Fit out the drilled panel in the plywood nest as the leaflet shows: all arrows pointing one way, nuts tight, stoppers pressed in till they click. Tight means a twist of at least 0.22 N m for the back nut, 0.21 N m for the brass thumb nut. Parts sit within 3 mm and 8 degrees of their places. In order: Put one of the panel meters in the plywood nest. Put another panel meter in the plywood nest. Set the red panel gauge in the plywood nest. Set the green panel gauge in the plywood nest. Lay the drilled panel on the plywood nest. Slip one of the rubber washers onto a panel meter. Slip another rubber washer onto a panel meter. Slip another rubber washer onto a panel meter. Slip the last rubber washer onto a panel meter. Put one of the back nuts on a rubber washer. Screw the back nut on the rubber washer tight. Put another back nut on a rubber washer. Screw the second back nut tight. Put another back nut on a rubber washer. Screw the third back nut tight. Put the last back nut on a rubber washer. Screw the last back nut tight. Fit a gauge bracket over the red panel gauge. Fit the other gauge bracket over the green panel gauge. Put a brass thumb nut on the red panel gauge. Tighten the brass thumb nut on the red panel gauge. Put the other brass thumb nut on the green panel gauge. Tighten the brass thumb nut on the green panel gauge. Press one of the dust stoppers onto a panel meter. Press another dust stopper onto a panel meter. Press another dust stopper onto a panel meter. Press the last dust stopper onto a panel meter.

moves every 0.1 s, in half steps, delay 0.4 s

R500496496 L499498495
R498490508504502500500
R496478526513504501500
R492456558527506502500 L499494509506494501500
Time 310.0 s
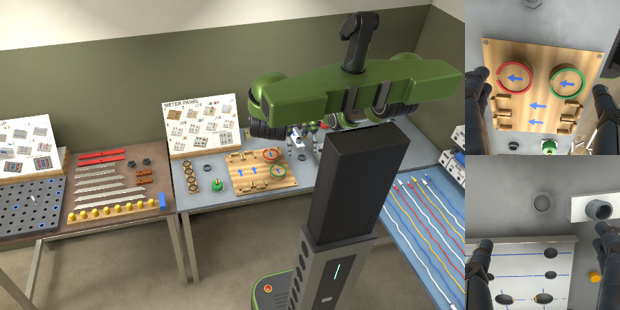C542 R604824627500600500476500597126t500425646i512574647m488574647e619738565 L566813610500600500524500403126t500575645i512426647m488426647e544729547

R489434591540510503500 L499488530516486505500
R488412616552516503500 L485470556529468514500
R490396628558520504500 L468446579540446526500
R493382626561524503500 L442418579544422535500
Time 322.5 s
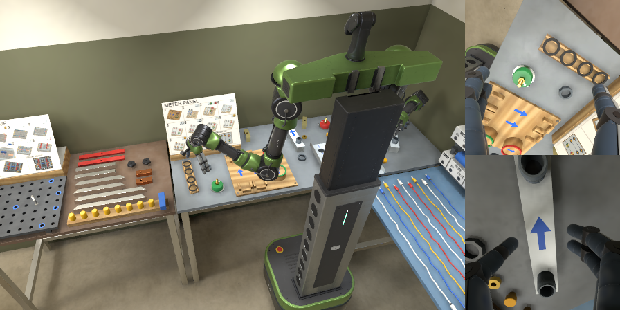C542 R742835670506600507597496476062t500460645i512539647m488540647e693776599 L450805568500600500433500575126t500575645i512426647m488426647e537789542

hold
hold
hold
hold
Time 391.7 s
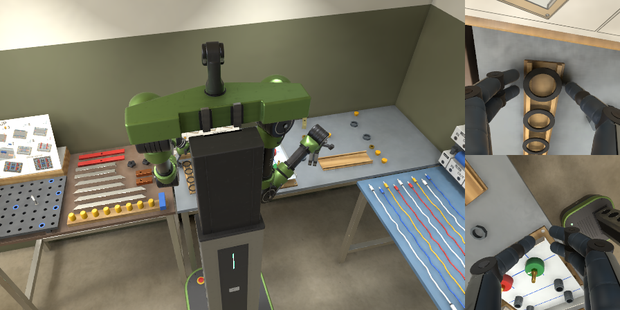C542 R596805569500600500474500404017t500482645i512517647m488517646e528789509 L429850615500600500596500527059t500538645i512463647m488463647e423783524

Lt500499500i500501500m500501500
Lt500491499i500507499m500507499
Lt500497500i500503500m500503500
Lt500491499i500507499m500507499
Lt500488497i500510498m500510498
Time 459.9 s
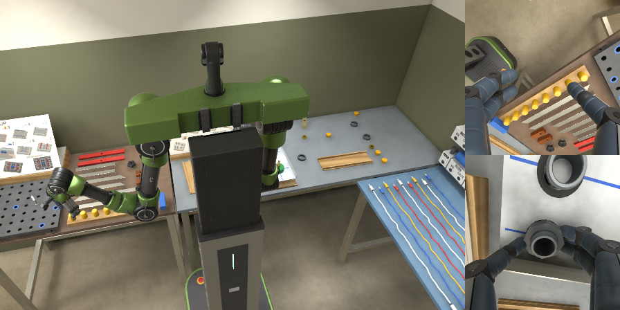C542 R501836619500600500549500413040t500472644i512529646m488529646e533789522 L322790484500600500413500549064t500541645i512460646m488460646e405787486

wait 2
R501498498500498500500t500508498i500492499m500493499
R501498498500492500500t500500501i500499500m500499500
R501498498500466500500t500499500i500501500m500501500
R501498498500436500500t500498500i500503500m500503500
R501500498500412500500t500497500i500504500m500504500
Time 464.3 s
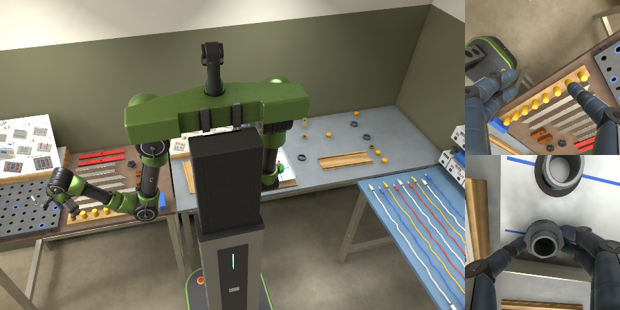C542 R501837619500600499547499412040t500472645i512530647m488529646e533789522 L322790484500600500413500549064t500541645i512460646m488460646e405787486

R502498497500490500500t500504499i500497499m500497499
R502498497500464500500t500499500i500501500m500501500
R501498498500436500500t500498500i500502500m500502500
R501498498500412500500t500497500i500503500m500503500
R503498499502402501500t500497500i500504500m500505500
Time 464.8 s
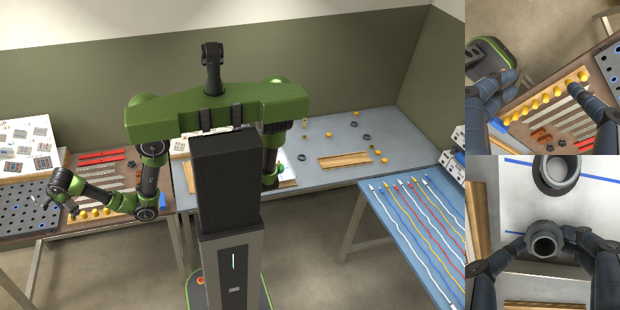C542 R501837619500600499545499411040t500472645i512530647m488529646e533789522 L322790484500600500413500549064t500541645i512460646m488460646e405787486

R503498499501398503500t500491500i500508500m500509500
R500498500501402503500t500493500i500505500m500506500
R500498500501428503500m500503500
R500498500501458503500
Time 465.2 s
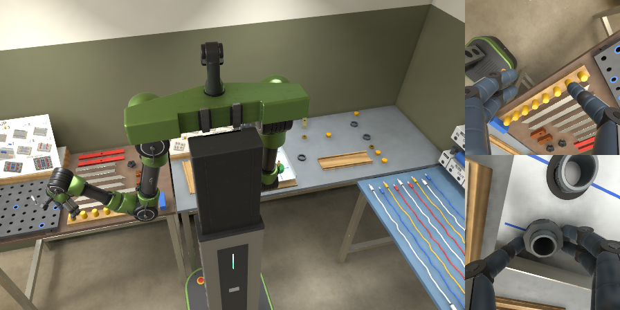C542 R501836619501600499567499426045t500469645i512532647m488531646e533789523 L322790484500600500413500549064t500541645i512460646m488460646e405787486

R502500497499482502500
Rt500498501
Rt500497501
hold
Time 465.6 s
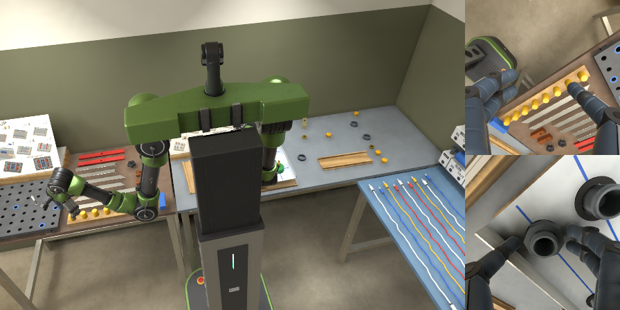C542 R501836619501600500595499470058t500462645i512538647m488538646e532788529 L322790484500600500413500549064t500541645i512460646m488460646e405787486

Rt500505500i500492500m500492500
R499500497i500489500m500489500
Rt500505500i500494500m500494500
Rt500505500i500495500m500495500
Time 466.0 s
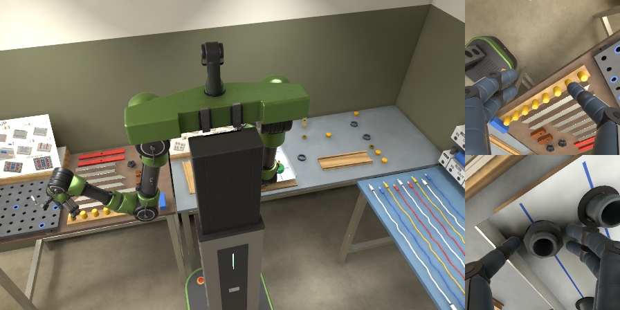C542 R501836619500600500597500478059t500462646i512538647m488538646e532788530 L322790484500600500413500549064t500541645i512460646m488460646e405787486

R501498498501508498500t500502500i500499500m500499500
R500498500500520500500t500508498i500493498m500493499
R500498500500526500500t500517494i500485496m500486496
R500498500500524500500t500523491i500479494m500480494
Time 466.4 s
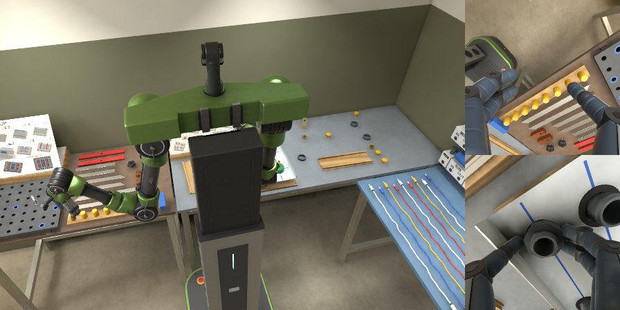C542 R501836619500600500597500478047t500467646i512531647m488531646e532788530 L322790484500600500413500549064t500541645i512460646m488460646e405787486

R501498498500518500500t500520493i500481495m500482495
R501496498502516501500t500520493i500479494m500481495
R501496498502514501500t500519494i500480495
R501496498502514501500m500482495
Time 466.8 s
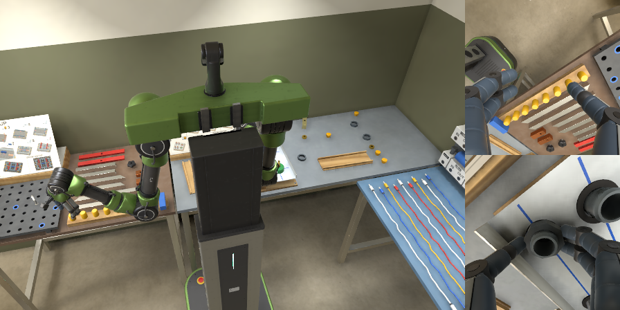C542 R501837619500600499595499469040t500472644i512530646m488529646e532788529 L322790484500600500413500549064t500541645i512460646m488460646e405787486

R501496498500518500500i500481495m500483496
R501496498500526500500t500518494
R501498498500532500500t500518495
R501498498502536501500
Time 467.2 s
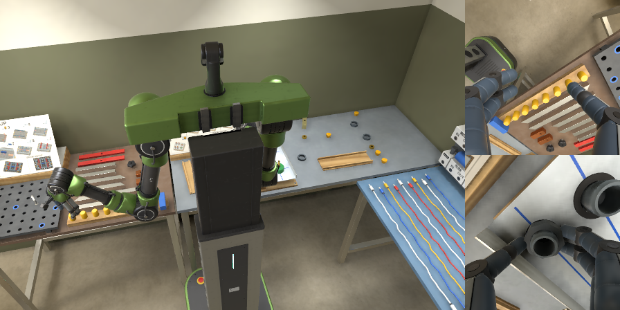C542 R501837619500600499592499460039t500472644i512530646m488529646e532788528 L322790484500600500413500549064t500541645i512460646m488460646e405787486

R501498498502538501500t500517495i500482496m500484496
R501498498502540501500i500483496
R501498498500536500500t500517495m500485496
R501498498500528500500t500516495i500484496
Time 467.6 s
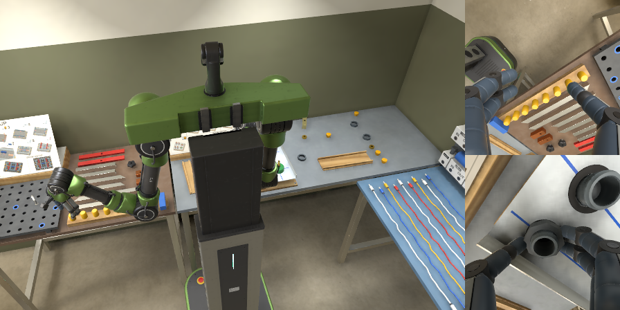C542 R501837619501600499585499448039t500472644i512529646m488529646e532789526 L322790484500600500413500549064t500541645i512460646m488460646e405787486

R501496498500520500500m500486496
R501498498500516500500t500516496m500486497
R501498498502514501500
R501498498502514501500i500485496
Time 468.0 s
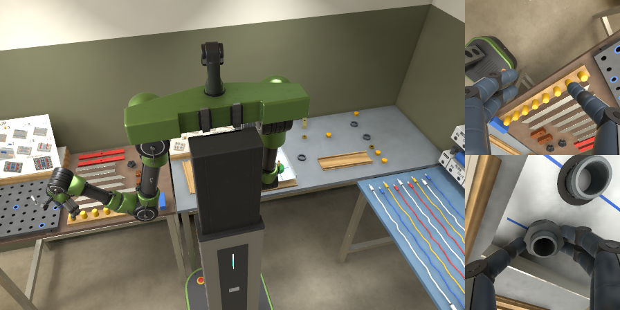C542 R501837619500600499573499432039t500472644i512529646m488528646e533789524 L322790484500600500413500549064t500541645i512460646m488460646e405787486

R501498498500518500500
R501498498500526500500t500515496m500487497
R501498498500530500500
R501498498500526500500t500514496i500486497
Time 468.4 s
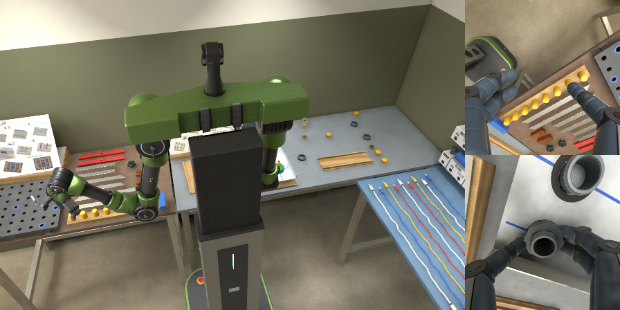C542 R501836619500600499567499426040t500472645i512529646m488528646e533789523 L322790484500600500413500549064t500541645i512460646m488460646e405787486

R501498498500498500500
hold
Rm500488497
hold
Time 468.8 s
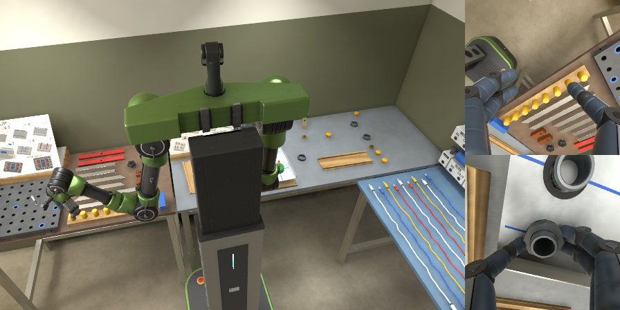C542 R501837619500600499557499418040t500472645i512529646m488528646e533789522 L322790484500600500413500549064t500541645i512460646m488460646e405787486

hold
R503498499502508501500
R503498499502516501500
R503496499502522501500
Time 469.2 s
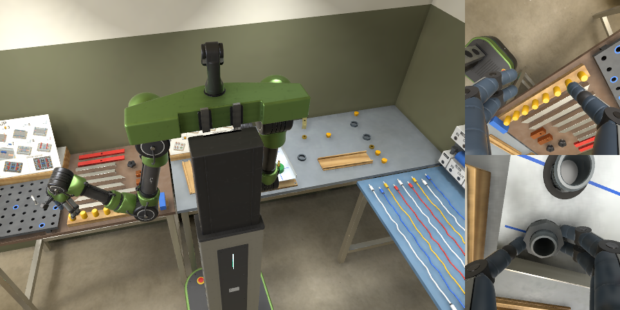C542 R501837619500600499559499419040t500472645i512529647m488528646e533789522 L322790484500600500413500549064t500541645i512460646m488460646e405787486

R503496499502524501500
R503498499502518501500
hold
hold
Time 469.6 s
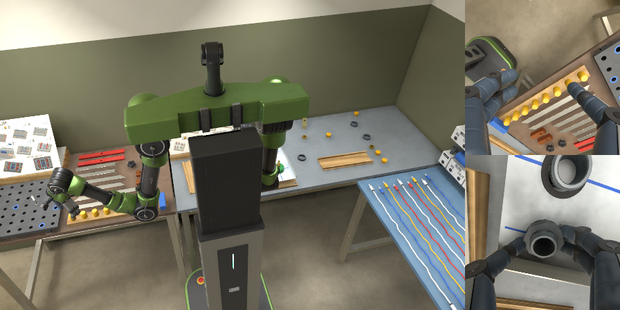C542 R501837619500600500555500416040t500472645i512529647m488528646e533789522 L322790484500600500413500549064t500541645i512460646m488460646e405787486

Rt500513497i500487497
hold
hold
hold
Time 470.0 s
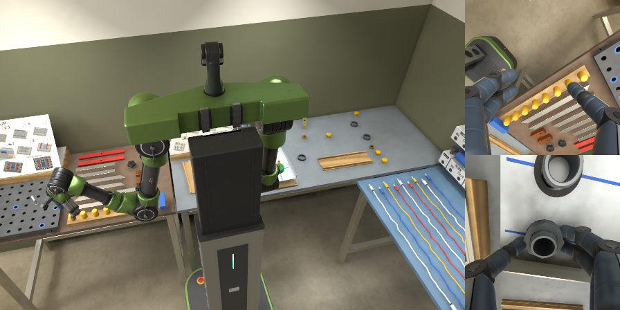C542 R501836619500600500548500412040t500471645i512529647m488528646e533789521 L322790484500600500413500549064t500541645i512460646m488460646e405787486

hold
hold
Ri500488497m500489497
hold
Rt500513497
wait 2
R503500499500500500500t500507499i500494499m500494499
R503500499500494500500t500500499i500499500m500499500
R503500499500468500500t500499500i500502500m500501500
R503500499500438500500t500497500i500503500m500503500
R501500498500414500500t500497500i500504500m500504500
R501498498500402500500t500492500i500507500m500508500
R501498498502398501500m500508500
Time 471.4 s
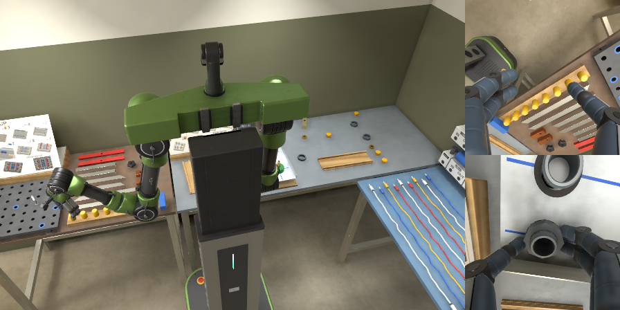C542 R501836619500600500548500412041t500471645i512530647m488529647e533789521 L322790484500600500413500549064t500541645i512460646m488460646e405787486

R501498498501402503500i500504500m500505500
R501498498501430503500
R500498500499460502500
Rt500499501
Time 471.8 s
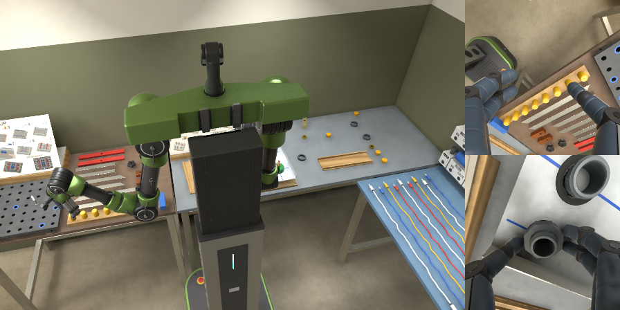C542 R501837619501600500578499437050t500466645i512534647m488534647e533789524 L322790484500600500413500549064t500541645i512460646m488460646e405787486

R501500498500494500500
Rt500498501
hold
Rt500497500
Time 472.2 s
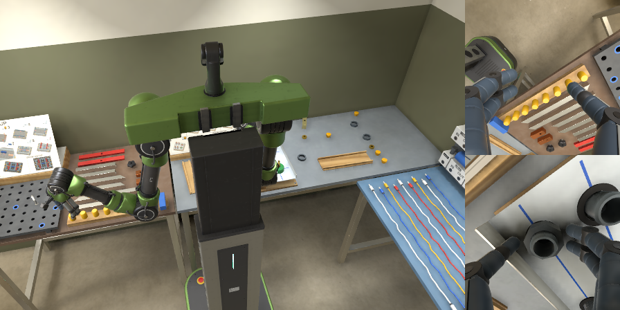C542 R501836619500600501597500475059t500462645i512538647m488538647e532788530 L322790484500600500413500549064t500541645i512460646m488460646e405787486

Rt500505500i500491500m500492500
R500500496498502499500i500489500m500489500
Rt500505500i500495500m500494500
Rt500505500i500495500m500495500
Rt500501500i500499500m500499500
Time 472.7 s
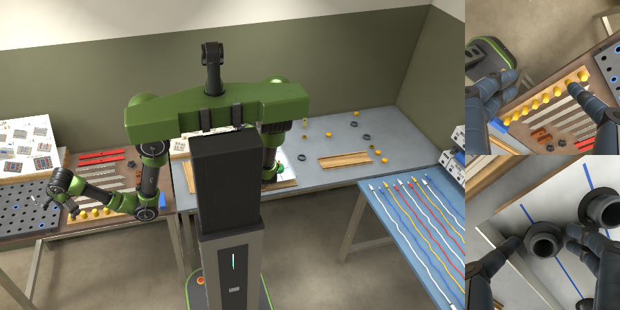C542 R501836619500600501598501478059t500462646i512538647m488538647e532788530 L322790484500600500413500549064t500541645i512460646m488460646e405787486

Rt500508498i500492498m500493499
R501498498500508500500t500517495i500485496m500486497
R499498497500520500500t500521493i500481495m500482495
R501498498500532500500t500518494i500483496m500484496
